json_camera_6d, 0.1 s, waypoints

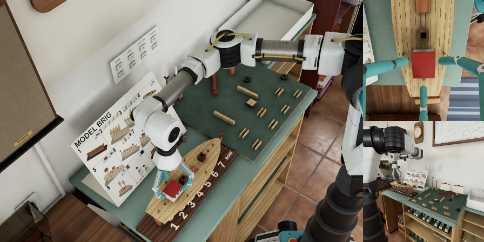R -34 213 1302, 5 66 75, 39 68 -62, 64, tips 0 -38 200, 33 19 199, -33 19 199. Base. Camera 2112, -6 -64 -76
{"arm": {"position": [-0.034, 0.213, 1.302], "rotation": [0.920, -0.322, 0.224, 0.390, 0.679, -0.622], "gripper": 0.064, "thumb": [0.000, -0.038, 0.200], "index": [0.033, 0.019, 0.199], "middle": [-0.033, 0.019, 0.199]}, "base": [0.000, 0.000, 0.000]}

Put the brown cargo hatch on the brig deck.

{"arm": {"position": [-0.031, 0.199, 1.301], "rotation": [0.920, -0.324, 0.223, 0.390, 0.680, -0.622], "gripper": 0.056, "thumb": [0.000, -0.033, 0.200], "index": [0.030, 0.017, 0.200], "middle": [-0.029, 0.017, 0.200]}, "base": [0.000, -0.001, 0.000]}
